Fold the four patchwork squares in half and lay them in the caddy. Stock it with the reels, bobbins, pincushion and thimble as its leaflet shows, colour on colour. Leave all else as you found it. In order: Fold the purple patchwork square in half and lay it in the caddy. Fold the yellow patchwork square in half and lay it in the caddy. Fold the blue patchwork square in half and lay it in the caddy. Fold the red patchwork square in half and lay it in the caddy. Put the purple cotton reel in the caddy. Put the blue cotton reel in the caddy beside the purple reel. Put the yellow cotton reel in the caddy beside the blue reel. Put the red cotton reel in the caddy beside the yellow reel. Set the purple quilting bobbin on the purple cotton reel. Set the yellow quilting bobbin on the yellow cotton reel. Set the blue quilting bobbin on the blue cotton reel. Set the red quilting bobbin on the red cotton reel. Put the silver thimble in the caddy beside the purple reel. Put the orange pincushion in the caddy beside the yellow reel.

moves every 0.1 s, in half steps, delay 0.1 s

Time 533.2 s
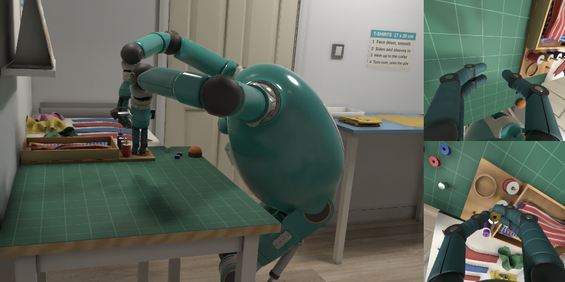C513 R437571629500600500435500424009t500485645i512507646m488515647e464502699 L453578577487592538470460587026t500522645i512479646m488479646e511527501

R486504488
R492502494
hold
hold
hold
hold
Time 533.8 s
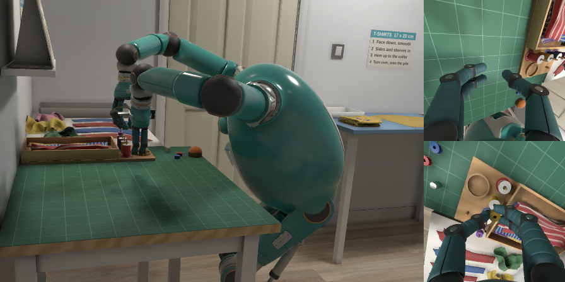C513 R435571627500600500435500424009t500485645i512507646m488515647e463503697 L453578577487592538470460587026t500522645i512479646m488479646e512527501

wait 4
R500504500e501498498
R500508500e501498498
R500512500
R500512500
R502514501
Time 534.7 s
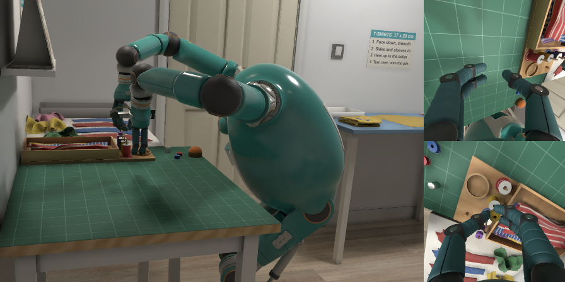C513 R435573627500600500435500424009t500485645i512507646m488515647e463503696 L453578577487592538470460587026t500522645i512479646m488479646e512527501

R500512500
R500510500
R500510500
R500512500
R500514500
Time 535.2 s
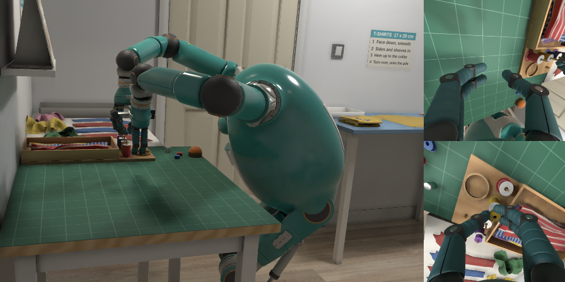C513 R435577627500600500435500424009t500485645i512507646m488515647e462505696 L453578577487592538470460587026t500522645i512479646m488479646e512527501

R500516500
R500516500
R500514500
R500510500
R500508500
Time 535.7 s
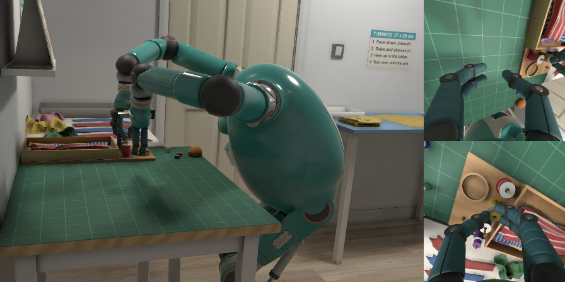C513 R435580627500600500435500424009t500485645i512507646m488515647e462507696 L453578577487592538470460587026t500522645i512479646m488479646e512527501

R500506500
hold
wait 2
Rt500503499i500499500m500496498
Rt500499500i500499500m500499500
Rt500498500i500502500m500501500
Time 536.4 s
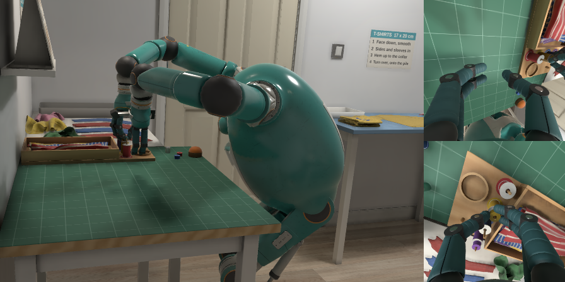C513 R435581627500600500435500424010t500484645i512507646m488515647e461507696 L453578577487592538470460587026t500522645i512479646m488479646e512527501

Rt500497500i500503500m500503500
Rt500497500i500505500m500504500
Rt500493500i500512500m500507500
Rt500496500i500513500m500505500
Rt500497500
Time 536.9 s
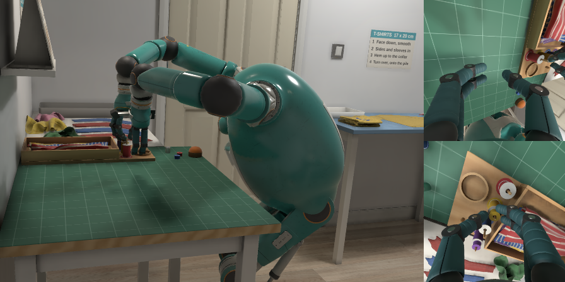C513 R435581627500600500435500424022t500478645i512515646m488521647e461507696 L453578577487592538470460587026t500522645i512479646m488479646e512527501

hold
hold
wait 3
R500498500
R500494500
R500486500
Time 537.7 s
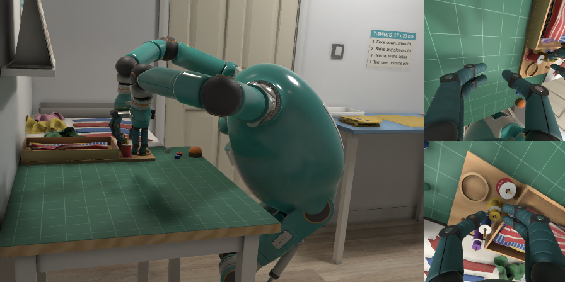C513 R435581627500600500435500424029t500477645i512522646m488523647e461507696 L453578577487592538470460587026t500522645i512479646m488479646e512527501

R500478500e507482499
R500472500
R511470501500504500500
R529474501500510500500
R544480503500516500500
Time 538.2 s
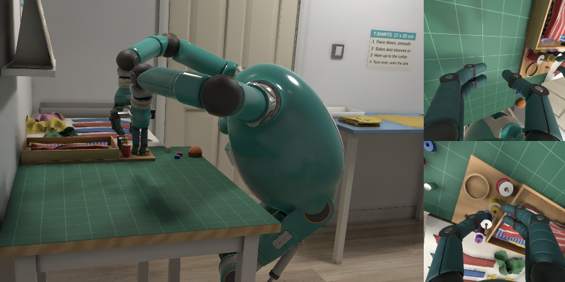C513 R437574628500600500433500426029t500477645i512522646m488523647e464502697 L453578577487592538470460587026t500522645i512479646m488479646e512527501

R552488504500518500500
R553494503500520500500
R553502503501520498500e511478508
R553506503501522498500
R555506504500522500500
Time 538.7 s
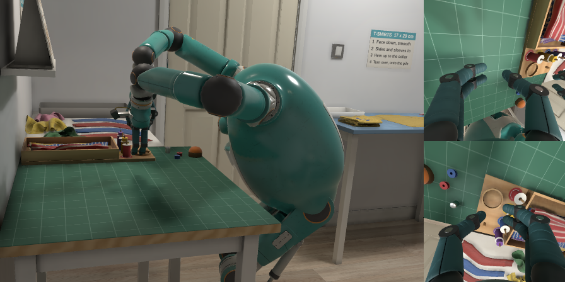C513 R451572629500600500421500439029t500477645i512522646m488523647e467496700 L453577577487592538470460587026t500522645i512479646m488479646e512527501

R554510505498522499500
R552510504499522497500
R550512504501520498500e511482497
R549514501500518500500
R546516502500516500500
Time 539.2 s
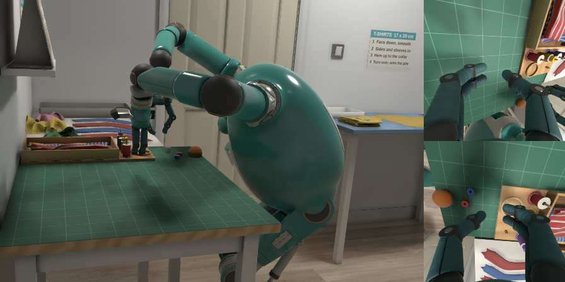C513 R466575630500600500410500457029t500477645i512522646m488523647e469492701 L453578577487592538470460587026t500522645i512479646m488479646e511527501

R543516504500514500500
R539520502500512500500
R535528502501510498500
R529532501501508498500
R524534501500506500500
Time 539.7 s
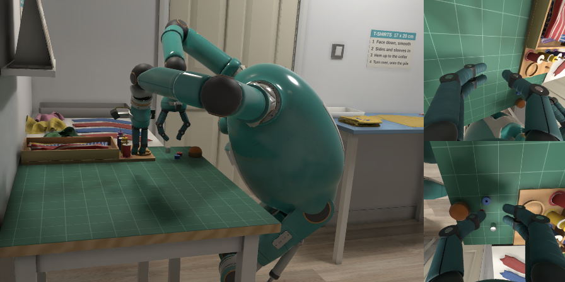C513 R477581631500600500405500468029t500477645i512522646m488523647e469491698 L453578577487592538470460587026t500522645i512479646m488479646e512527501

R518532500500504500500e497502485
R513524500
R507520499
R502524501
R500526500
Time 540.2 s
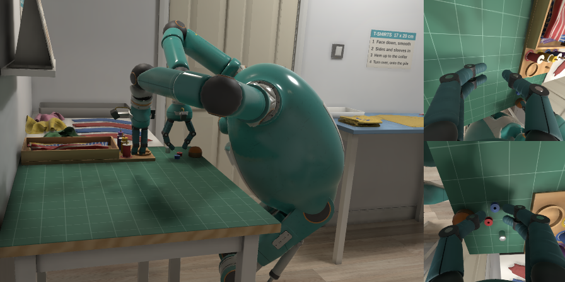C513 R481589631500600500405500470029t500477645i512522646m488523647e468493694 L453578577487592538470460587026t500522645i512479646m488479646e512527501

R500522500
R500518500
R500516500500502500500
R500514500
R500508500
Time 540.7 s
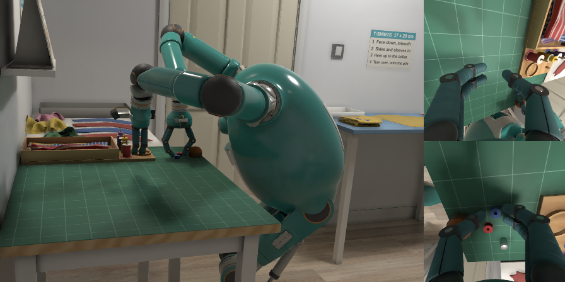C513 R481594631500600500404500471029t500477645i512522646m488523647e467496692 L453578577487592538470460587026t500522645i512479646m488479646e512527501

R500504500
hold
hold
hold
Rt500505500i500496500m500495500
hold
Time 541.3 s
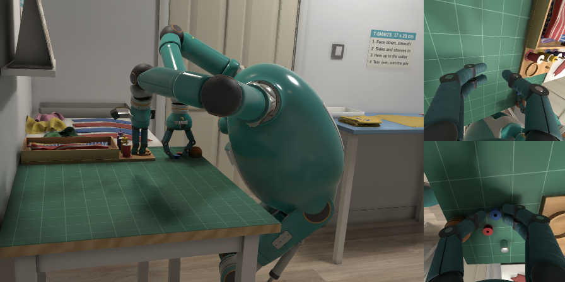C513 R481595631500600500404500471027t500477645i512522646m488522647e466496692 L453578577487592538470460587026t500522645i512479646m488479646e512527501

Rt500505500i500496500m500495500
Rt500505500i500496500m500495500
Rt500505500i500496500m500495500
Rt500505500i500496500m500495500
Rt500499500i500496500m500499500
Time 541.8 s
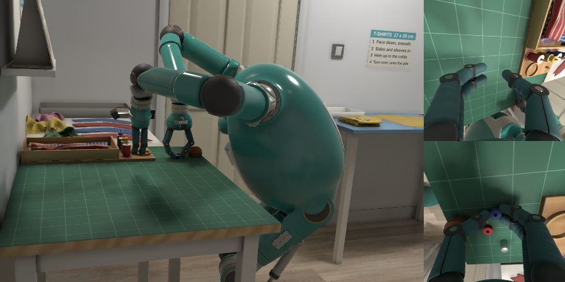C513 R481595631500600500404500471014t500484646i512515646m488516647e466496692 L453578577487592538470460587026t500522645i512479646m488479646e512527501

Rt500499500i500496500
Ri500495500
Ri500495500
Rt500504499i500499500m500497499
Rt500508497i500498498m500494498
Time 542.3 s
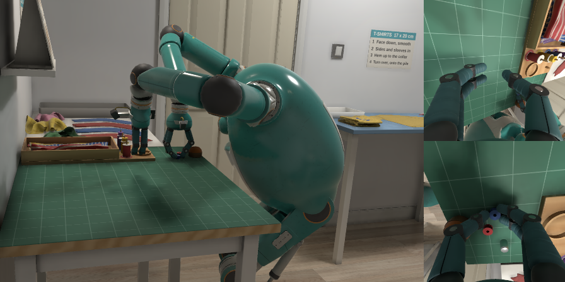C513 R480595631500600500404500471013t500483646i512512647m488515647e466496692 L453578577487592538470460587026t500522645i512479646m488479646e512527501

Rt500511496i500495497m500492497
Rt500509496
Rt500506498i500495498m500494498
hold
hold
